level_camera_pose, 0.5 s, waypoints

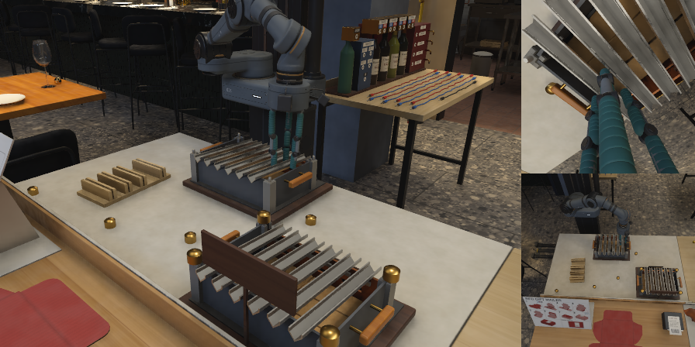R 62 434 1038, -4 100 -5, -75 0 66, 41. Base. Camera 544, 0 41 91, 100 0 0
R516609509496600495425500566041 B500500500

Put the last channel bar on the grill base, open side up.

R516607509497600495425500566041
